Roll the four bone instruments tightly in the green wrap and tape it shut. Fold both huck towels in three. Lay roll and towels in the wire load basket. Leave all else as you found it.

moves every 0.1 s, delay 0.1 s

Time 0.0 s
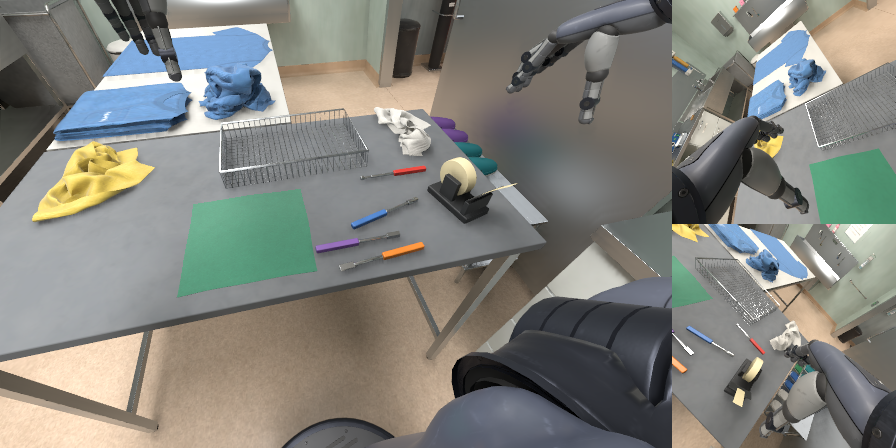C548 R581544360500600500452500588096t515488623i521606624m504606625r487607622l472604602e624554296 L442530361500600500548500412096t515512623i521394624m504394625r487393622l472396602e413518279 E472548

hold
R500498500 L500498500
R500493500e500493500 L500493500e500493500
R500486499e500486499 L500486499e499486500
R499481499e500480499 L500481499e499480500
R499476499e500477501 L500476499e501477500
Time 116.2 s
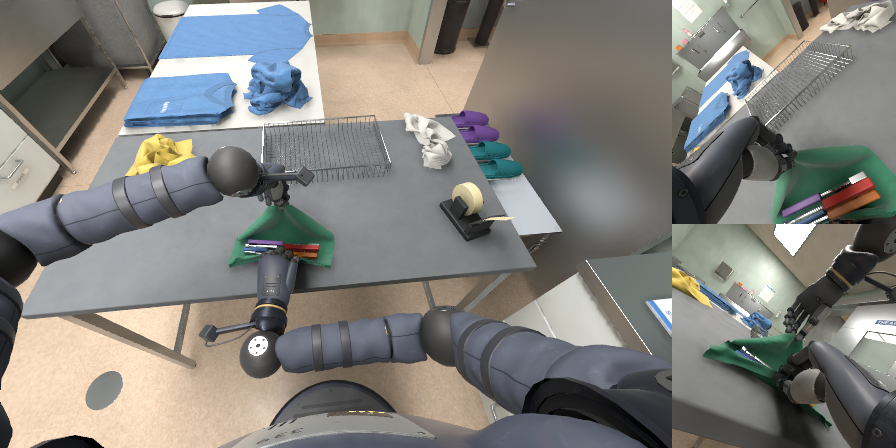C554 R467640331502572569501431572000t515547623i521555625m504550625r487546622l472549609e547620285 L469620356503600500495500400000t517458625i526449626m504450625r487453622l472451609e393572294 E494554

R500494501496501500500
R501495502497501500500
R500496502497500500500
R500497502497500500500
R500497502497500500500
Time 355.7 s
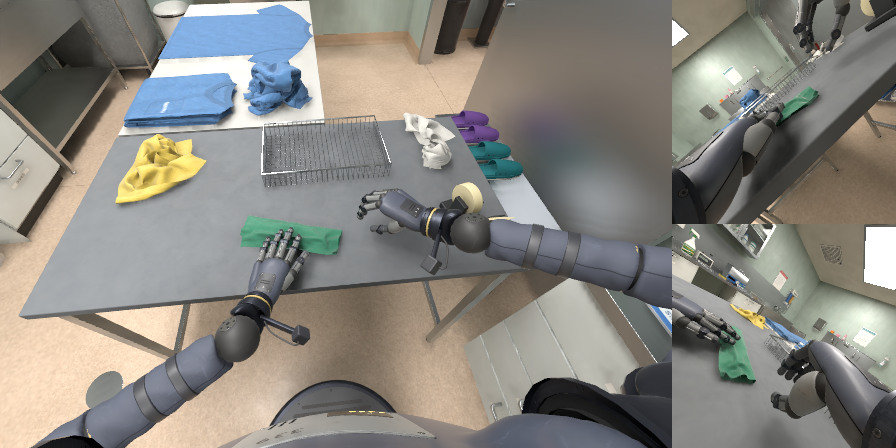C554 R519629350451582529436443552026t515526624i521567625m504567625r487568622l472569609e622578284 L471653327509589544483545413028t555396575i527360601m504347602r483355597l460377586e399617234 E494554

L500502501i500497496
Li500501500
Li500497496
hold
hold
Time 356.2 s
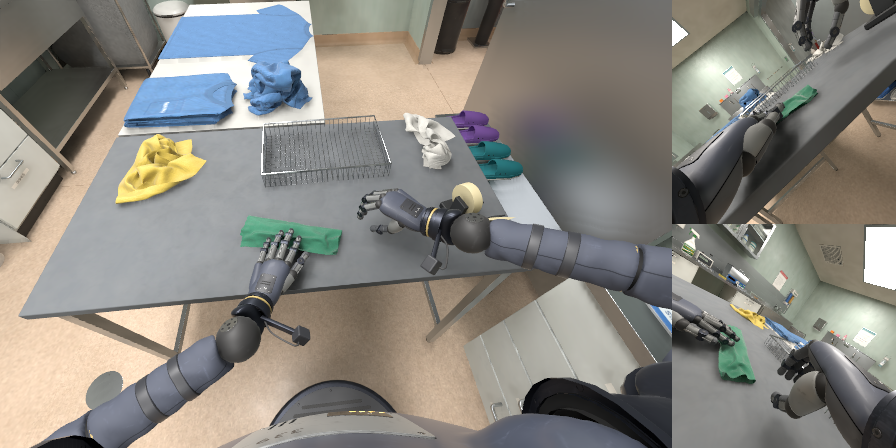C554 R519629350451582529436443552026t515526624i521567625m504567625r487568622l472569609e622578284 L471654327509589544483545413027t555396575i526361602m504347602r483355597l460377586e399617234 E494554

hold
L500501500i500501500
L499502500i500497496
hold
L500501499
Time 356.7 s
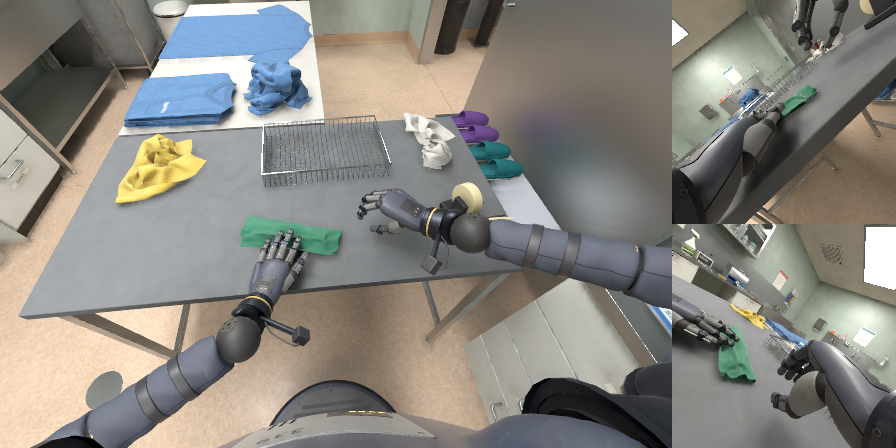C554 R519629350451582529436443552026t515526624i521567625m504567625r487568622l472569609e622578284 L471655327509589544483545413028t555396575i526360601m504347602r483355597l460377586e399617234 E494554

hold
L500501500
Li500501500
Li501497496
hold
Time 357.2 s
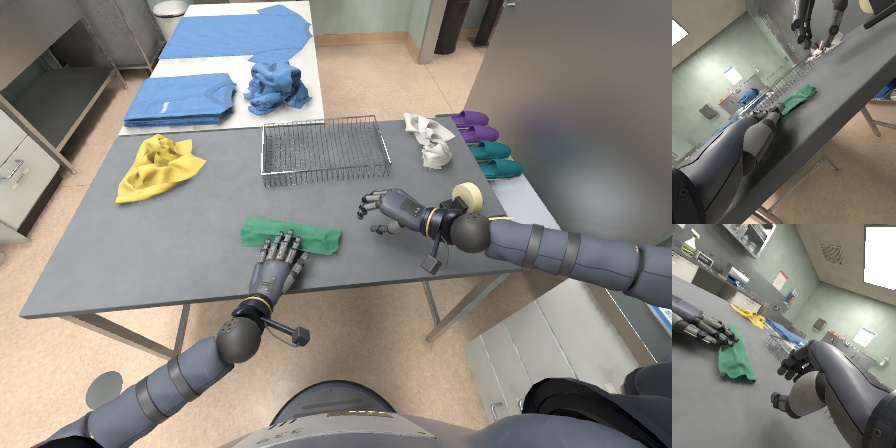C554 R519629350451582529436443552026t515526624i521567625m504567625r487568622l472569609e622578284 L471655327509589544483545413027t555396575i526361602m504347602r483355597l460377586e399617234 E494554

hold
Li500497496
Li500501500
Li500497496
L501500499499500499500
L501499499499500498500
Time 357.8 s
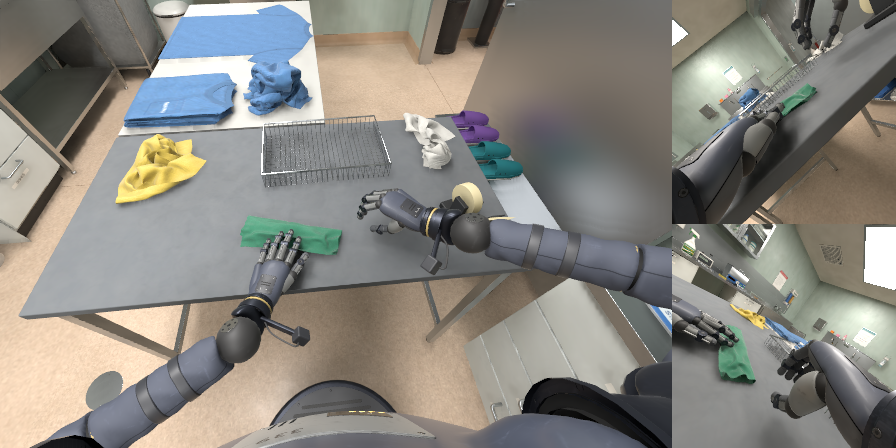C554 R519629350451582529436443552026t515526624i521567625m504567625r487568622l472569609e622578284 L471655327509589544483545412028t555396575i526360602m504347602r483355597l460377586e399617234 E494554

L501499499499500497500
L501500499498500497500i500501500
L501500499498500497500i500497497
L502500500499500497500
L502500500499500497500
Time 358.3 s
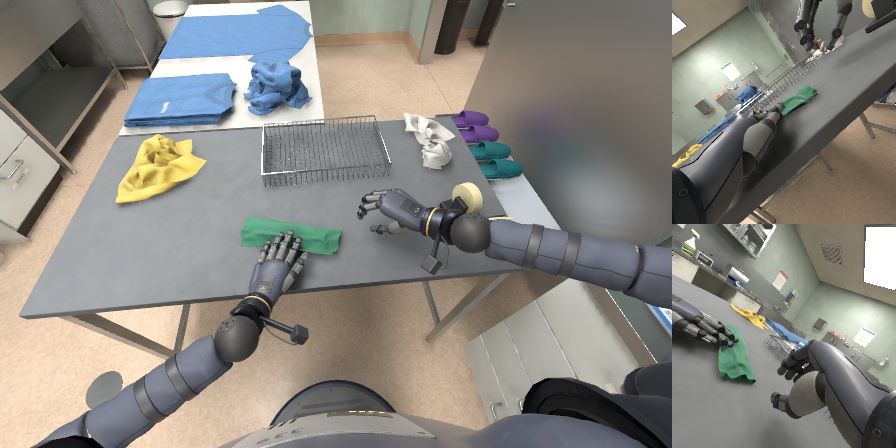C554 R519629350451582529436443552026t515526624i521567625m504567625r487568622l472569609e622578284 L472655327514590542486544411028t555396575i526360601m504347602r483355597l460377586e399617234 E494554

L501500499498500497500i500500499
L501499499498500497500i500500499
Li500500499
L501500500500500499500i501497496
L500500500500500499500
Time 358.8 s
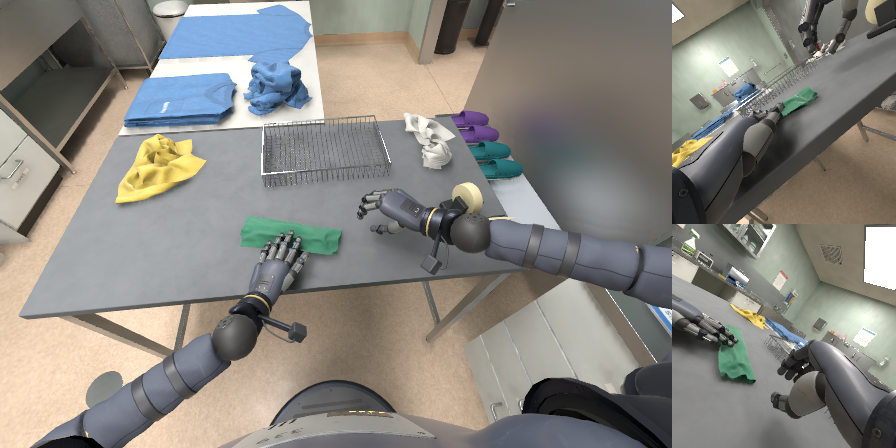C554 R519629350451582529436443552026t515526624i521567625m504567625r487568622l472569609e622578284 L473655327518590540488542410028t555396575i526360601m504347602r483355597l460377586e398616234 E494554

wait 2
Li500497496
hold
L500501500
L500503500
L500504500
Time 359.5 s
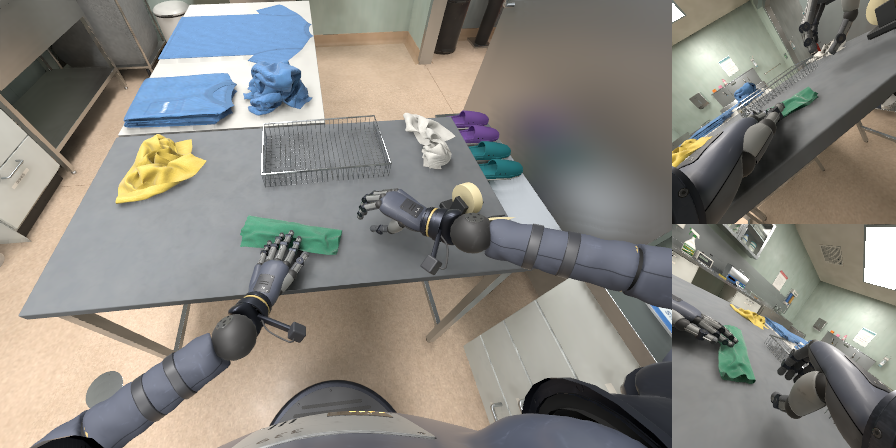C554 R519629350451582529436443552026t515526624i521567625m504567625r487568622l472569609e622578284 L473655327519590540488542410028t555396575i526360601m504347602r483355597l460377586e398616234 E494554

L500503500
Li500501500
Li500500499
Li500500498
Li501496493
L500502500i501495492
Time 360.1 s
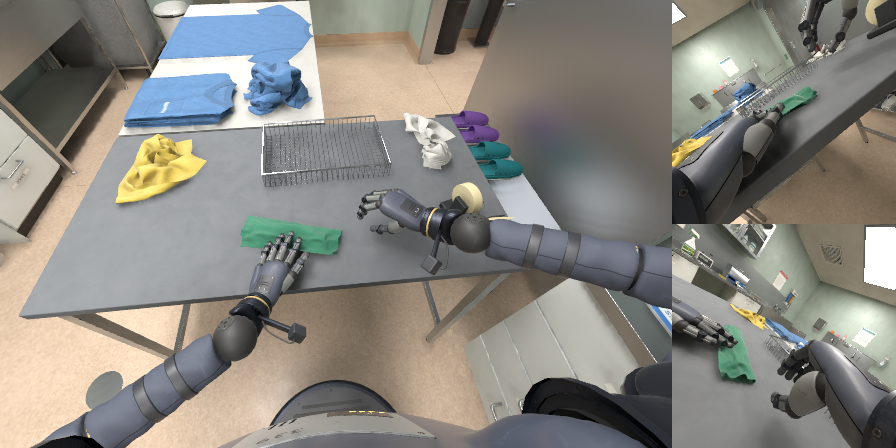C554 R519629350451582529436443552026t515526624i521567625m504567625r487568622l472569609e622578284 L473656327519590540488543410028t555396575i526359601m504347602r483355597l460377586e399617234 E494554

L500502501i500499496
L501501502i500499498
L501501503i500500499r500500501
L501502505i500499499m500501501
L501502506m500501502
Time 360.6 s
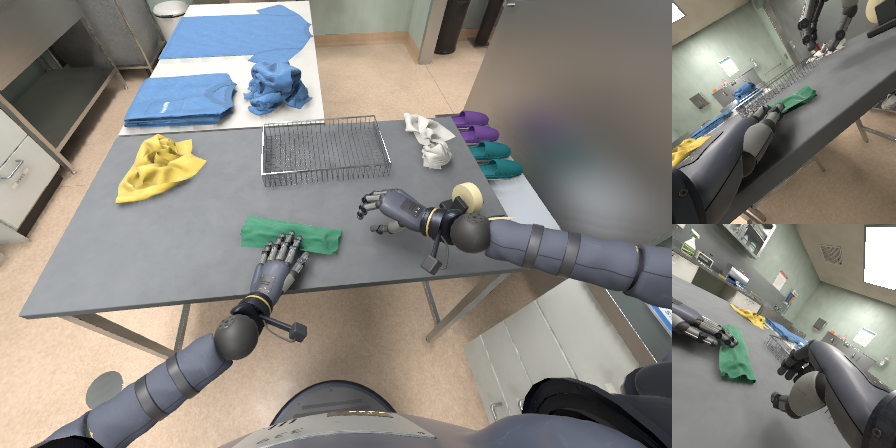C554 R519629350451582529436443552026t515526624i521567625m504567625r487568622l472569609e622578284 L473657328519590540488543410030t555396575i527357596m504346601r483354596l460377586e400617235 E494554

L501501505
L501501505r499502502
L501502505r499502503
L501502505
L501502505m500502502
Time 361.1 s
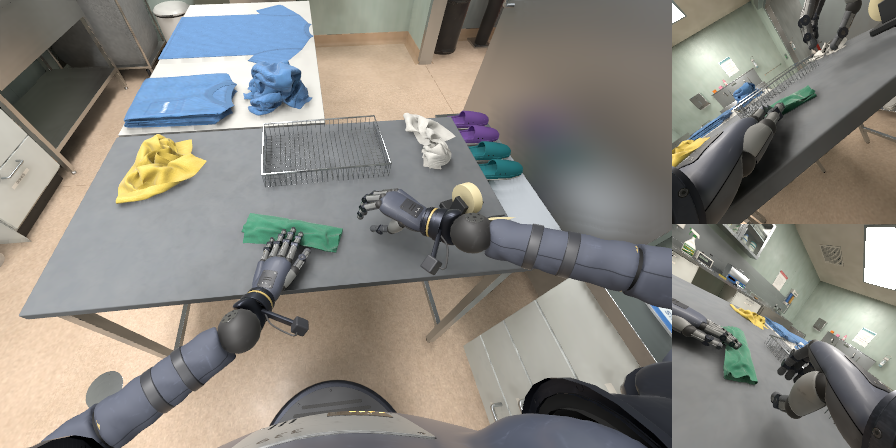C554 R519629350451582529436443552026t515526624i521567625m504567625r487568622l472569609e622578284 L474657330518590540488543411030t555396575i527356596m504346601r482354596l460377586e401618237 E494554

L501502506r499503503
L501502506
L501502506
L501503505
L501503505r500503503
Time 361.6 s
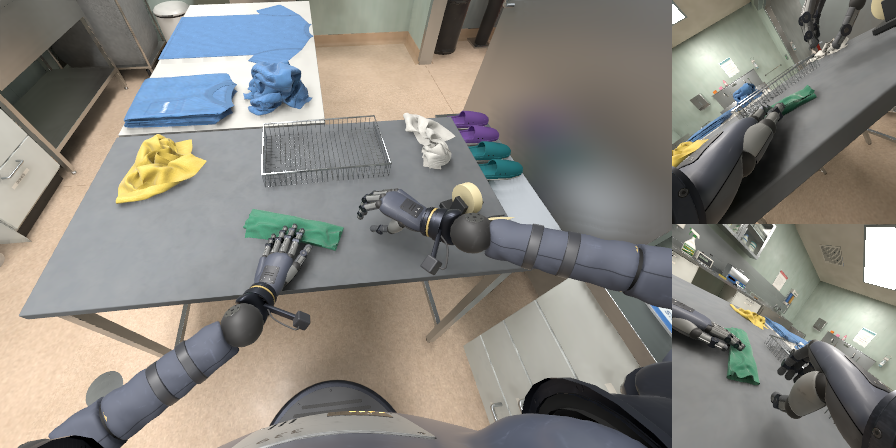C554 R519629350451582529436443552026t515526624i521567625m504567625r487568622l472569609e622578284 L474657333518589541488543411030t555396575i527356596m504346602r482354596l460377586e402618239 E494554

L501502504
L500502504i500500501m501502503
L500502503
Lr499504504
hold
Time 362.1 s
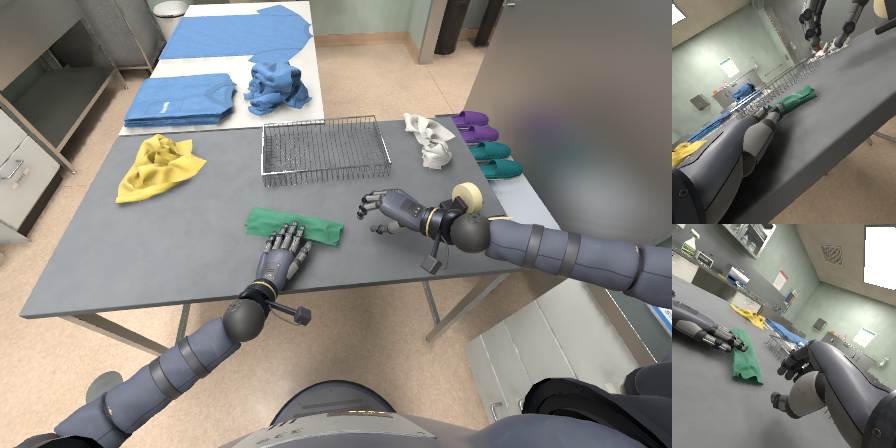C554 R519629350451582529436443552026t515526624i521567625m504567625r487568622l472569609e622578284 L475657335518589541488544411030t555396575i527356597m505346602r483355597l460377586e402619240 E494554

Li500500499m500502501
hold
Li500501500m500503502
Lm500502502
Li500500501
Lr499503504
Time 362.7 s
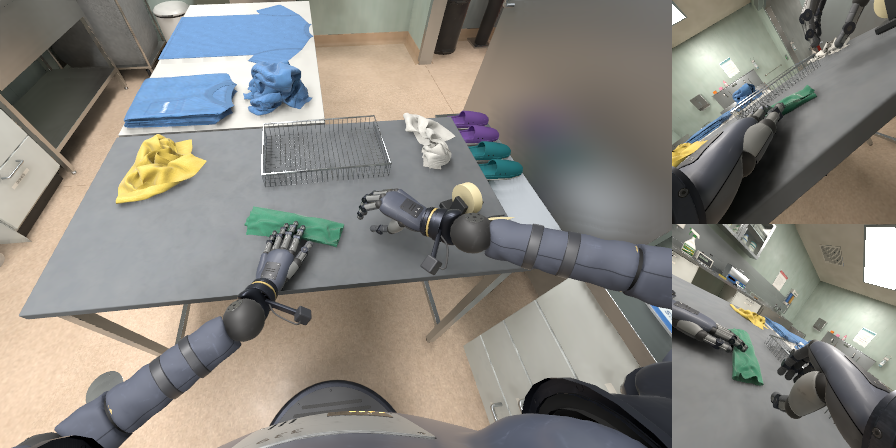C554 R519629350451582529436443552026t515526624i521567625m504567625r487568622l472569609e622578284 L475657335518589541488544411029t555396575i527357597m505347602r482355597l460377586e402619240 E494554

hold
L500502500498500501500
Li500500499
L499502501498500502500
L499502501499500502500i500501500r500503504
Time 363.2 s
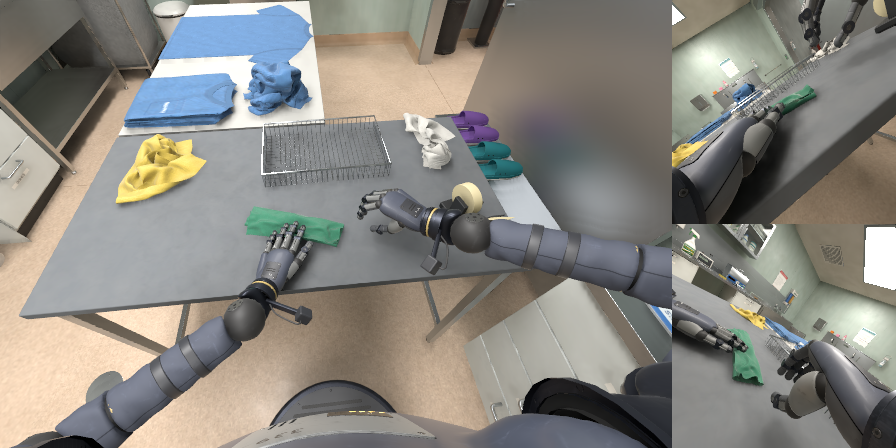C554 R519629350451582529436443552026t515526624i521567625m504567625r487568622l472569609e622578284 L475657335517590541487543411030t555396575i527356597m505347602r482355598l460377586e402619241 E494554

L500501500499500502500
Li500500501m499501502r500503503
L499501500499500502500r500501501
L499501501
L500501502499500501500r500502501
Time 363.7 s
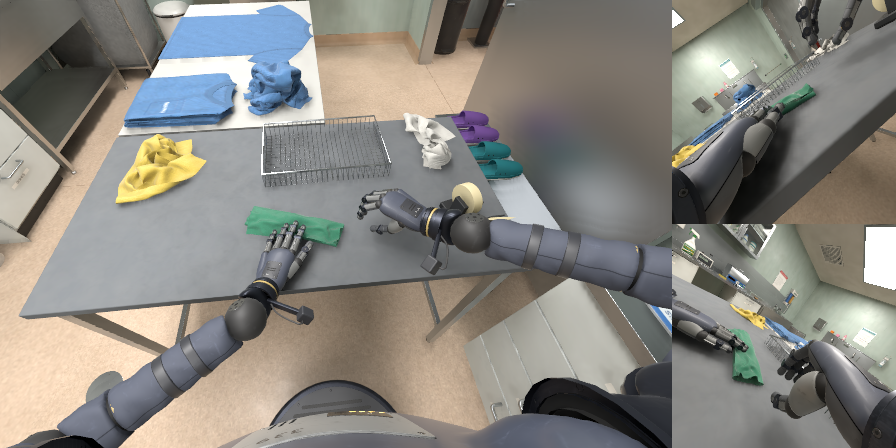C554 R519629350451582529436443552026t515526624i521567625m504567625r487568622l472569609e622578284 L474657335514590541486543411030t555396575i527356597m504347602r482356599l460377586e403619241 E494554

L501501503
L501501505i500500499
L501501506m500501501r500501501
L501501506i500501500r500500501
L501501506m501501501
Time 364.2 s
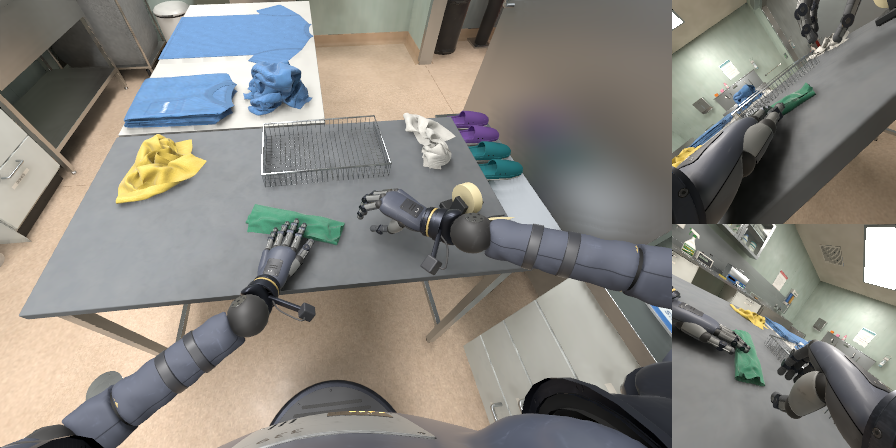C554 R519629350451582529436443552026t515526624i521567625m504567625r487568622l472569609e622578284 L475657338513590541486543411030t555396575i527356596m504347602r482357598l460377586e404619243 E494554

L501501506i500500501r501500500
L501501506
L501501506
L501500506
L501500506
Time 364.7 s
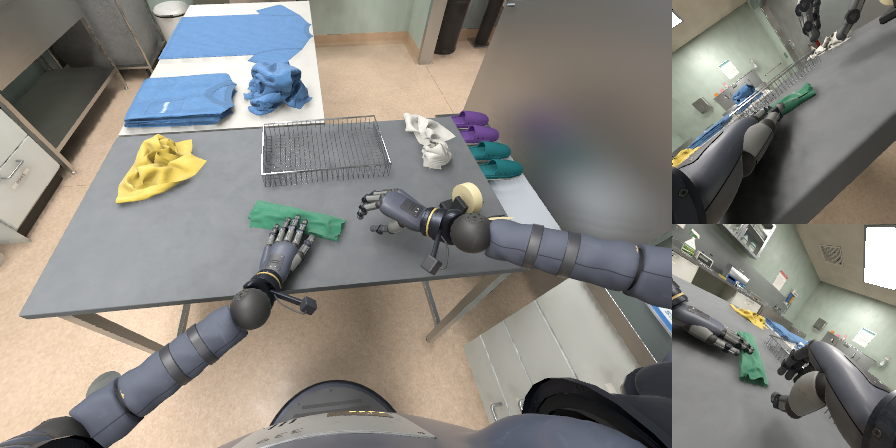C554 R519629350451582529436443552026t515526624i521567625m504567625r487568622l472569609e622578284 L475657341513590541486543411030t555396575i527356597m505346602r483356598l460377586e405619245 E494554

L501501505r499499500
L501501504
L501501504i500500499
Lr500499499
L500501502i500501500m499502502r500498497
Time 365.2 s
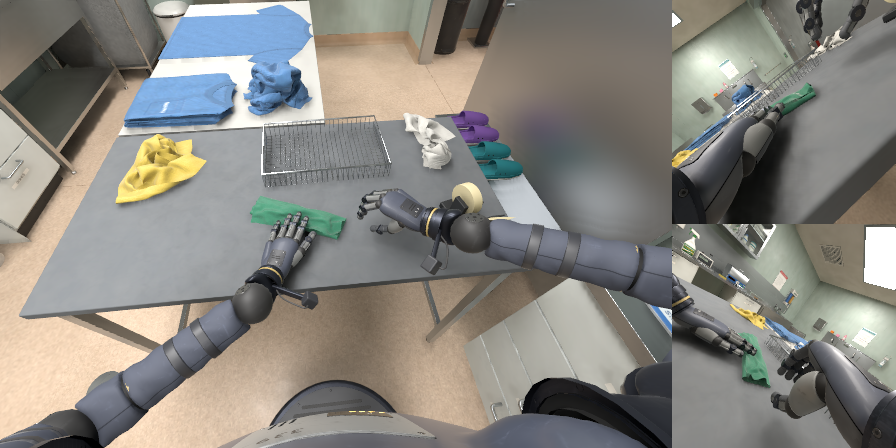C554 R519629350451582529436443552026t515526624i521567625m504567625r487568622l472569609e622578284 L476657343513590541486543411030t555396575i527356597m505346602r482355598l460377586e406620247 E494554

Li500500501
hold
hold
Li500500499
Li500499498r499498496
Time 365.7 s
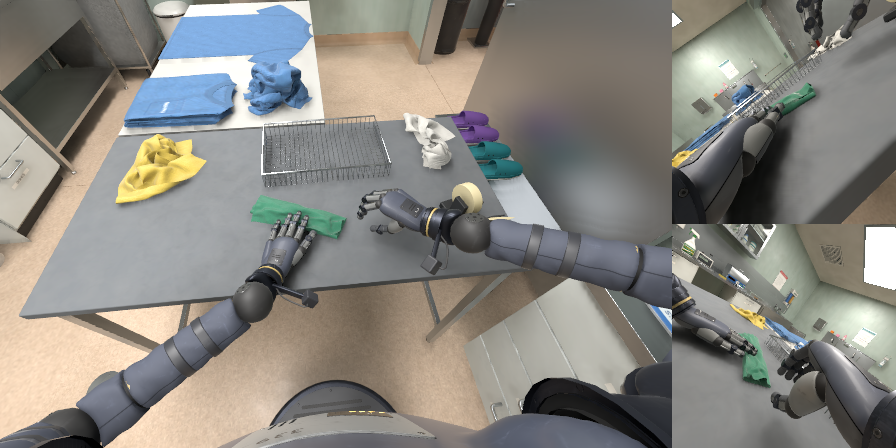C554 R519629350451582529436443552026t515526624i521567625m504567625r487568622l472569609e622578284 L476657343513590541486543411030t555396575i527356597m504346602r482355598l460377586e406620247 E494554

L500501499r499498496
L500502497499499500500m500502502r499498495
L501503495499498500500r500497494
L502503492499497500500i500499497m500502502r500496492
L501503491499497501500i501499497r500495491
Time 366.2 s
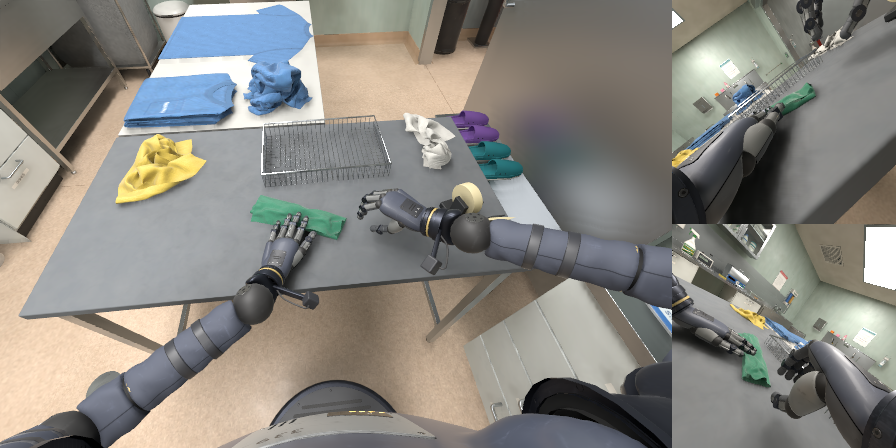C554 R519629350451582529436443552026t515526624i521567625m504567625r487568622l472569609e622578284 L476657342513590542488543411030t555396575i527356597m504347602r482354597l460377586e407621245 E494554

L501503491499497501500i501499497r500499497
L501503491499497500500i500501500r500502504
L502502490499496500500i500501502r501505508
L502502491499496500500i499502503m500503504r500504505
L501503491499497500500i500502503m500503505r500503503
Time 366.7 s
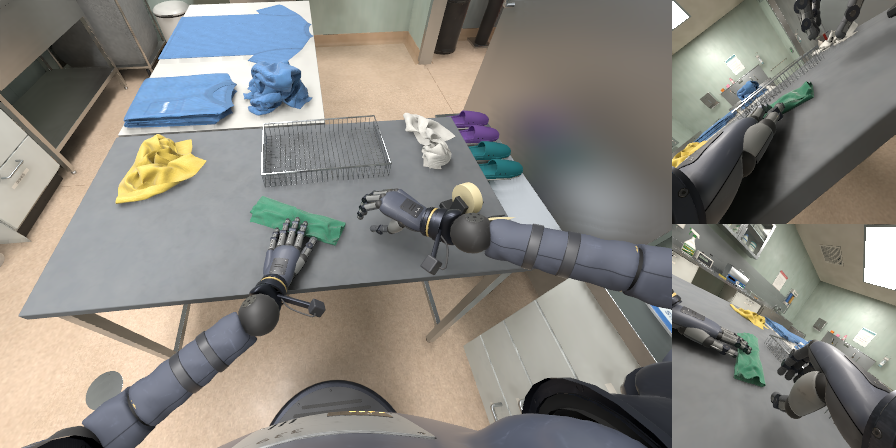C554 R519629350451582529436443552026t515526624i521567625m504567625r487568622l472569609e622578284 L477658337509590542493543410031t555396575i527356595m504346601r482353595l460377586e410623240 E494554

L501504490499497500500
L501504490499496500500m500504505r500503504
L501503490499496500500i500502503
L501504490499497500500r500503504
L501504491498497500500m499505505r500503504
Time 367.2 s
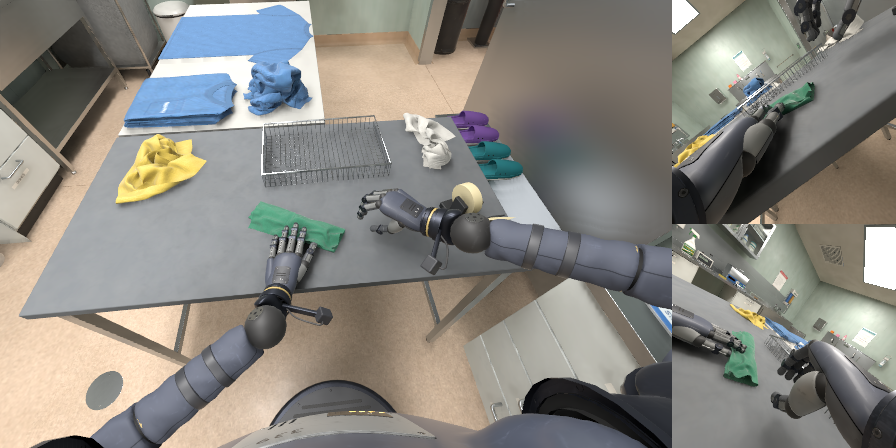C554 R519629350451582529436443552026t515526624i521567625m504567625r487568622l472569609e622578284 L477658333507590544498544410030t555396575i527356596m505345601r482354596l460377586e413624235 E494554

L501504491498496500500m499504504
L501504490498496500500i499502503m499505505r500503504
L501504490498496500500r500504504
L501504490498497499500
L501504490498497499500i500501501
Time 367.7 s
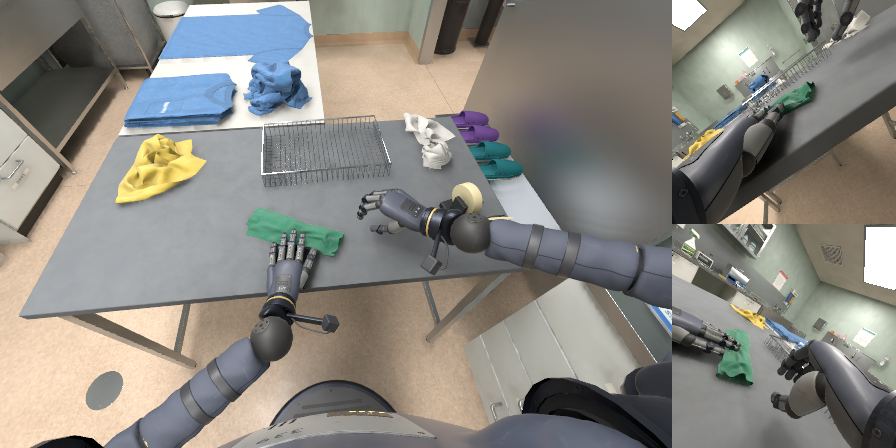C554 R519629350451582529436443552026t515526624i521567625m504567625r487568622l472569609e622578284 L478658329504590544504544410030t555396575i526356596m505346601r482355597l460377586e416625231 E494554

L500504490498497500500m499505505r501503503
L501504491498497500500
L501504492498497500500i500503502m499505506
L501504494
L500504496498498500500
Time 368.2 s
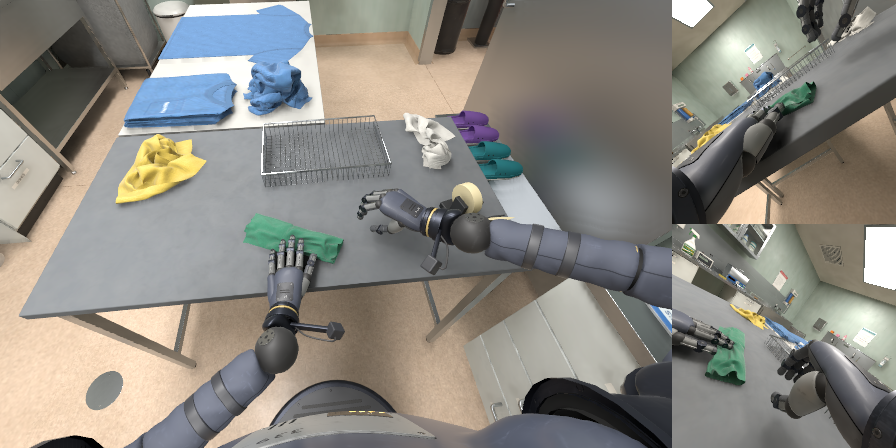C554 R519629350451582529436443552026t515526624i521567625m504567625r487568622l472569609e622578284 L478658325502590544508544411030t555396575i526357597m505346601r482356598l460377586e418626227 E494554

L500504497m498506506r501502502
Li500501502
Lr501501502
Li501501502
hold
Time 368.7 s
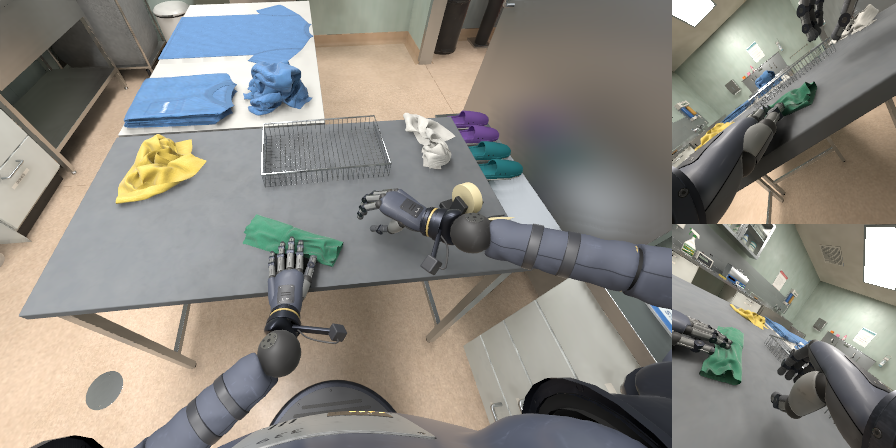C554 R519629350451582529436443552026t515526624i521567625m504567625r487568622l472569609e622578284 L478658324501590545509544411030t555396575i526357597m505346601r482355598l460377586e419626226 E494554

Lm498506507
hold
L500498499m497506507
L499489499497500499500r501501501
L494482501498503499500m498506506
L485479504499507498500i500499499m499503502r500499498
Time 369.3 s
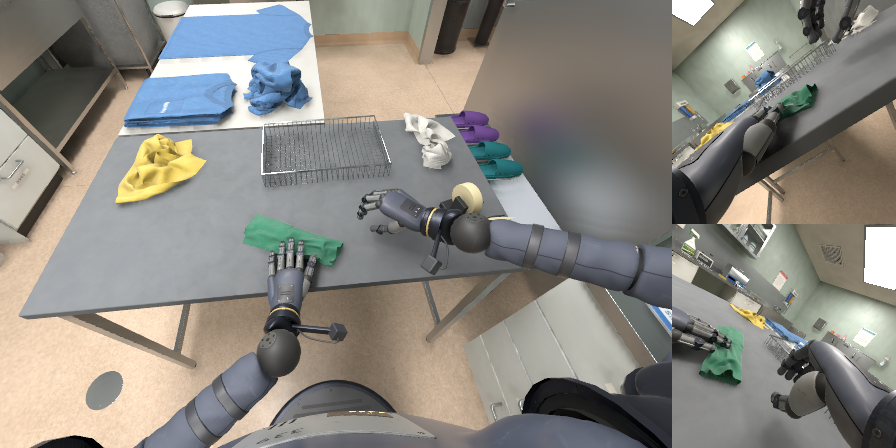C554 R519629350451582529436443552026t515526624i521567625m504567625r487568622l472569609e622578284 L478655324502590543509542410027t555396575i527358599m503351607r483357600l460377586e417625227 E494554

L477482505499511498500m501496496r499499498
L472486506499513498500m502494494e448474513
L471489506499514497500i499499499m502495495
L470489506499515497500
L470489506499515498500
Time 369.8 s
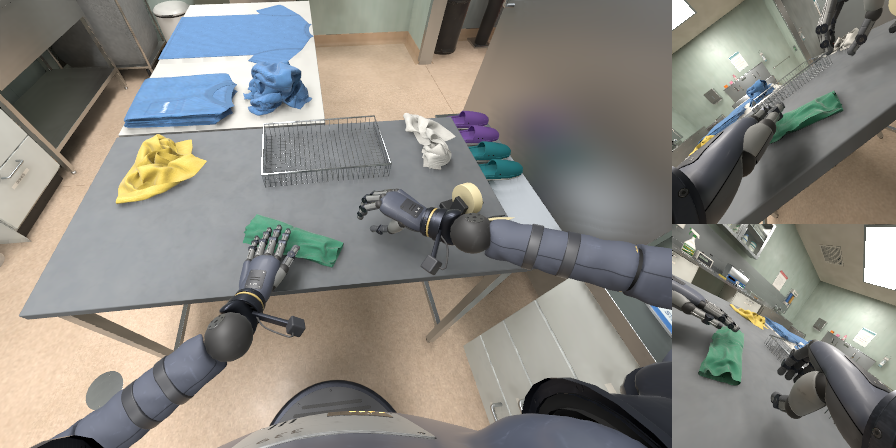C554 R519629350451582529436443552026t515526624i521567625m504567625r487568622l472569609e623578284 L465647326515591540490541409030t555396575i527356597m504347603r482356598l460377586e391611233 E494554

L470489506499515498500
L471490506499514497500
L474491506499513497500
L479493505499511498500
L484494503499508499500
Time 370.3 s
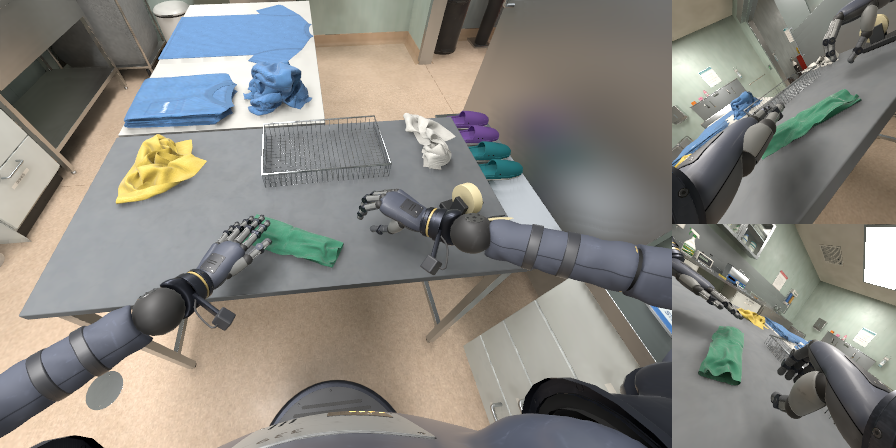C554 R519629350451582529436443552026t515526624i521567625m504567625r487568622l472569609e623578284 L451641329528590533468541415030t555396575i526356597m504347602r482356597l460377586e372588239 E494554

L490496502500504499500
L496498501500502499500
hold
hold
hold
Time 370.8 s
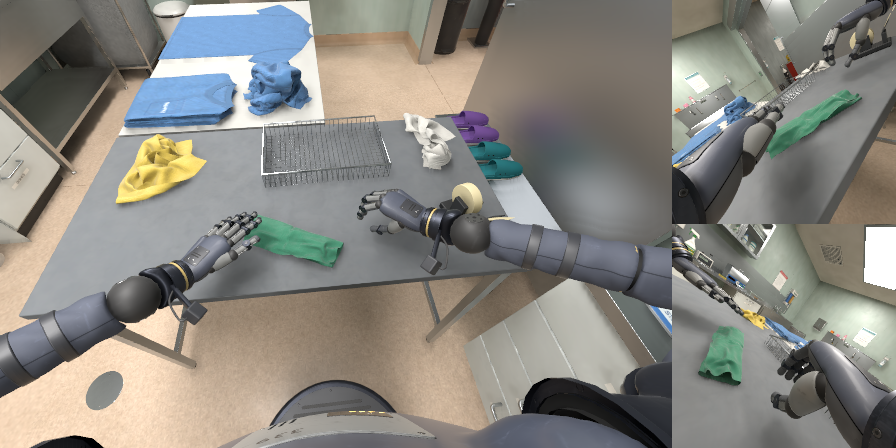C554 R519629350451582529436443552026t515526624i521567625m504567625r487568622l472569609e622578284 L447640330531590530463541416030t555396575i526356597m504347602r482356597l460377586e370584240 E494554

R497500498498503499500t500496500i500504500m500504500r500504500l500504500 L500500500
R493500495496507498500
R488499492495510497500e495491515
R485499490493513496500e491493519
R485500490492515495500
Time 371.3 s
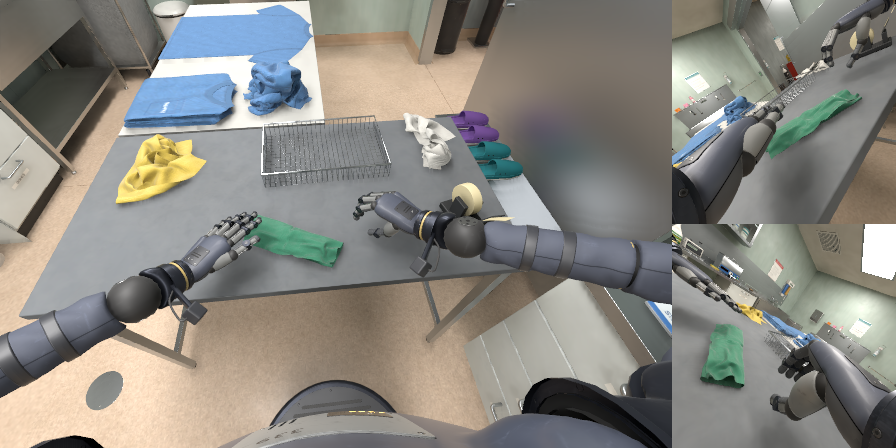C554 R516629348457585530441449563034t514522624i521571625m504571625r487572622l472573609e620575289 L447640330531590530463541416030t555396575i526356597m504347602r482356597l460377586e370584240 E494554

R486501490492514495500
R486500490492514495500 L500500500
R486500490492515495500
R485500490492515495500
R485501490492514495500
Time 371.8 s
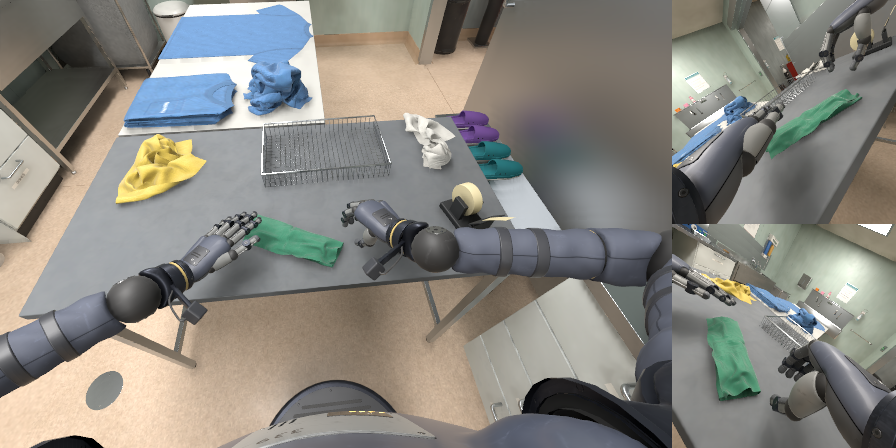C554 R508629342473593525458465584034t514522624i521571625m504571625r487572622l472573609e610580299 L447640330531590530463541416030t555396575i526356597m504347602r482356597l460377586e370584240 E494554

R485501490492514495500e469511521
R486500491492515495500
R486502492492515495500
R487505492492515495500
R488508494492515496500
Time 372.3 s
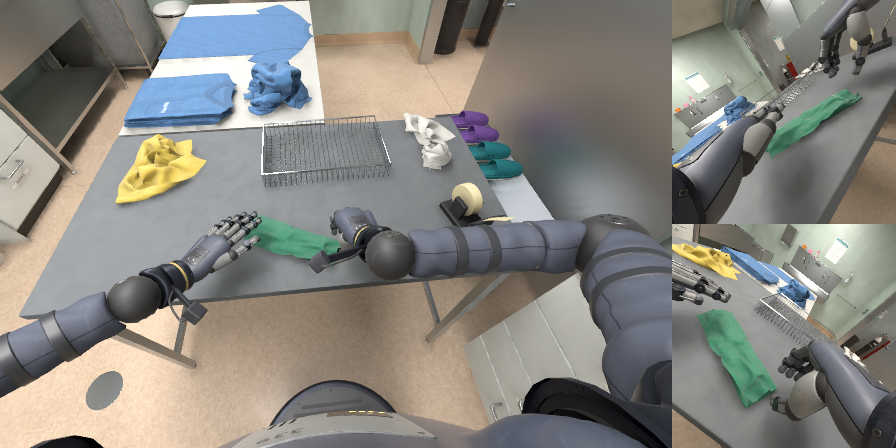C554 R501630336487598516480482596034t514522624i521571625m504571625r487572622l472573609e592588308 L447640330531590530463541416030t555396575i526356597m504347602r482356597l460377586e370584240 E494554

R489511495493515497500
R490512495494514498500e471512505
R491511495494513498500
R493508497495510498500
R495506498497507499500
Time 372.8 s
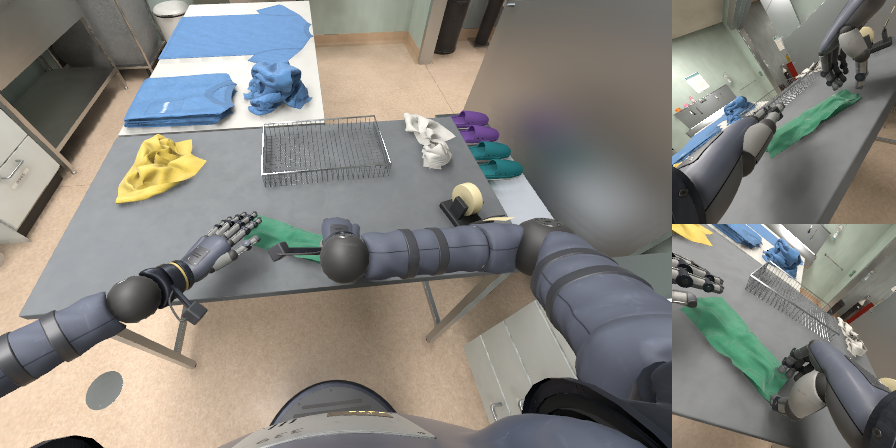C554 R496636333494600506505495600034t514522624i521571625m504571625r487572622l472573609e577594311 L447640330531590530463541416030t555396575i526356597m504347602r482356597l460377586e370584240 E494554

hold
hold
R500500500500500500500
R500500500
hold
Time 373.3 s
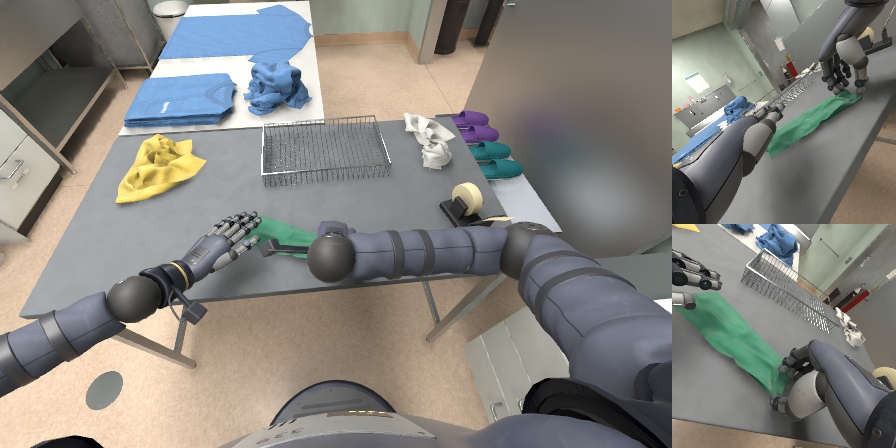C554 R495637333495600504510496599034t514522624i521571625m504571625r487572622l472573609e576595310 L447640330531590530463541416030t555396575i526356597m504347602r482356597l460377586e370584240 E494554

R500501500
R501502500
R501504500
R501505500
R502505500
R502504500
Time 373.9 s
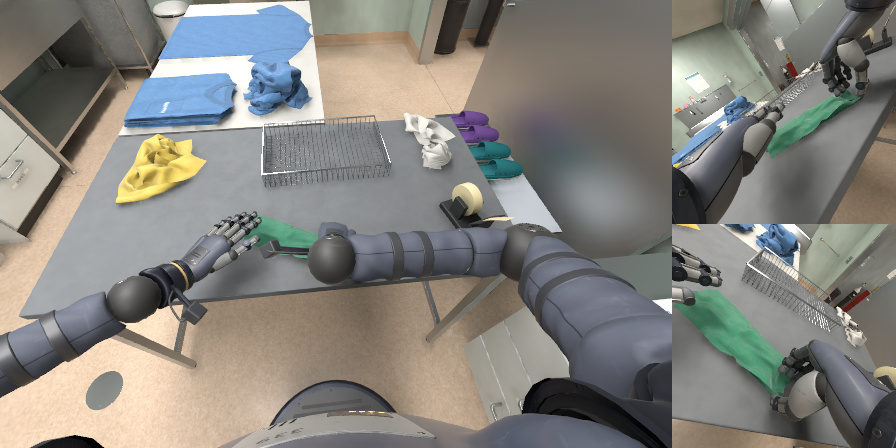C554 R495639333495600504510496599034t514522624i521571625m504571625r487572622l472573609e576596310 L447640330531590530463541416030t555396575i526356597m504347602r482356597l460377586e370584240 E494554

R501505500
R501505500
R501504500
R501504499
R501504499
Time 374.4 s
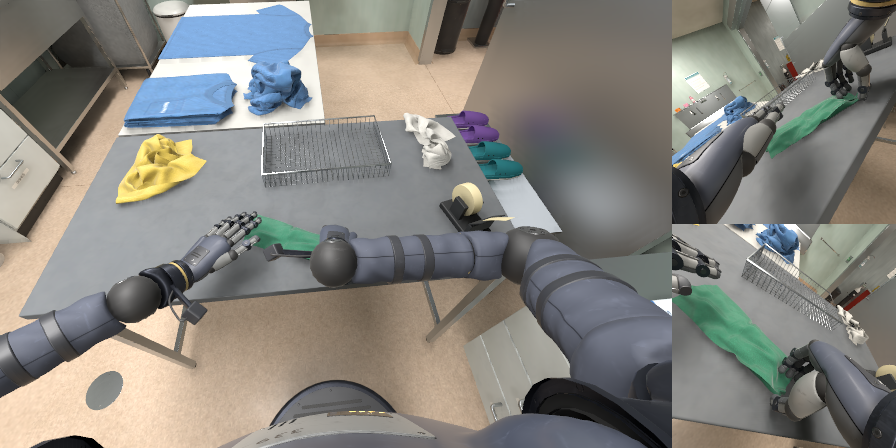C554 R496641333495600504510496599034t514522624i521571625m504571625r487572622l472573609e577597309 L447640330531590530463541416030t555396575i526356597m504347602r482356597l460377586e370584240 E494554

hold
hold
hold
R500501500
hold
R500502500
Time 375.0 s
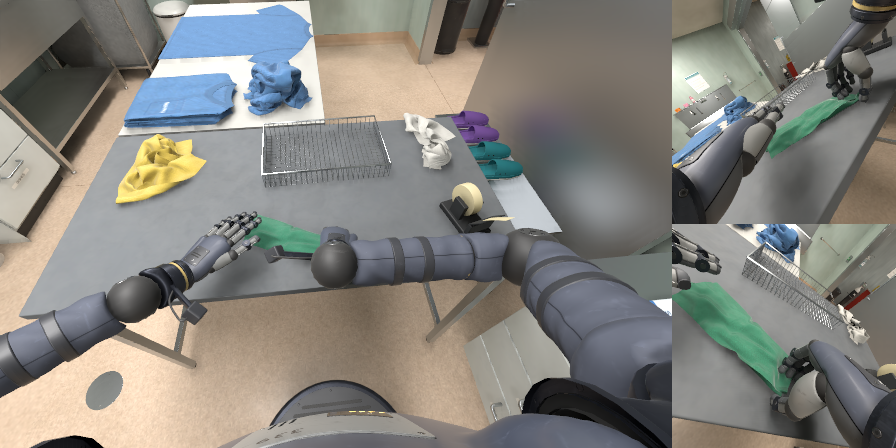C554 R496642333495600504510496599034t514522624i521571625m504571625r487572622l472573609e577597309 L447640330531590530463541416030t555396575i526356597m504347602r482356597l460377586e370584240 E494554

hold
hold
R500501500m500500501
Rt501500500
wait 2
Rt500505500i500496500m500495500r500494500l500495500
hold
Rt500505500i500495500m500495500r500494500l501495500
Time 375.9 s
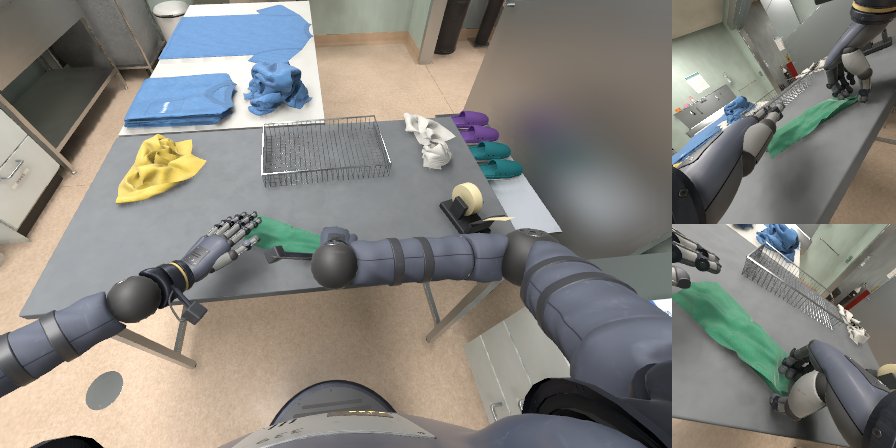C554 R496643333495600504510496599027t515526624i521568625m504568625r487568622l472570609e577597308 L447640330531590530463541416030t555396575i526356597m504347602r482356597l460377586e370584240 E494554

Rt500504500i500495500m500495500r500494500l501495500
Rt500504500i500495500m500495500r500494500l500495500
R500502499t500504500i500495500m500495500r500494500l500495500
Rt500504500i500495500m500496500r500494500l500495500
Rt500504500i500495500m500496500r500494500l500495500
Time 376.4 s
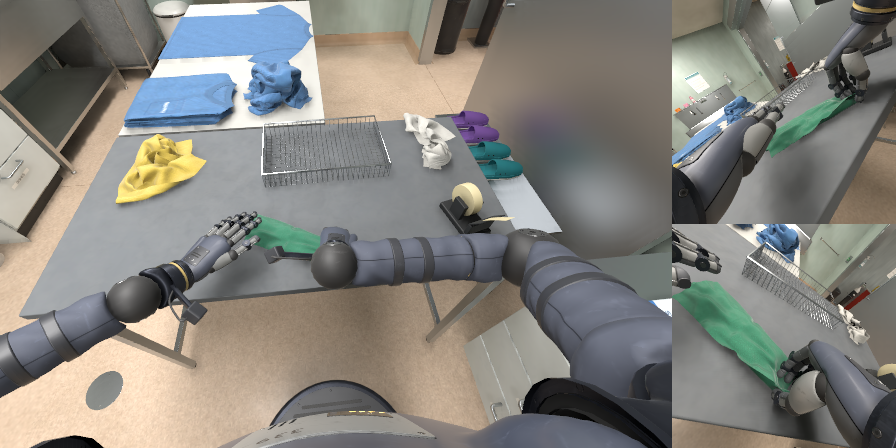C554 R496643333495600505510496599014t515531624i521561625m504560625r487559622l472562609e577597308 L447640330531590530463541416030t555396575i526356597m504347602r482356597l460377586e370584240 E494554

Rt500505500i500495500m500496501r500494500l500495500
R500503500t500505500i500495500m500496501r500494499l500495500
Rt499505500i500494500m500496501r500494499l500494500
R501502499t499505500i500494500m500496500r500494500l500494500
Rt499506499i500494499m500495500l500494500
